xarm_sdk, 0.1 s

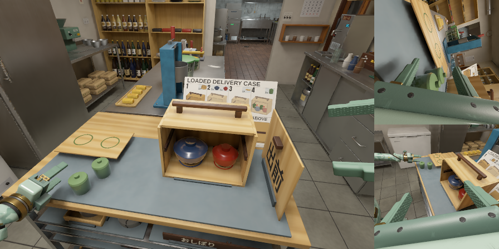R 419 -185 1203, 35 85 -40, 93 -27 25, 110. L 503 484 913, 98 -2 -19, 15 -53 83, 70. Base. Head 9 33. Camera 163 13 1370, 83 12 -55, 15 -99 0
right.set_servo_cartesian([419.2, -184.7, 1202.7, 147.7, -61.9, 102.9])
right.set_gripper_position(850)
left.set_servo_cartesian([502.6, 483.9, 913.4, 102.7, -31.3, 82.2])
left.set_gripper_position(543)
base.move(0.0, 0.0, 0.0)
head.move(8.6, 33.2)

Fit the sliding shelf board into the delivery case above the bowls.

right.set_servo_cartesian([419.4, -184.6, 1202.6, 147.6, -62.0, 103.0])
left.set_servo_cartesian([522.2, 491.5, 916.7, 101.4, -22.1, 84.8])
head.move(8.5, 33.3)
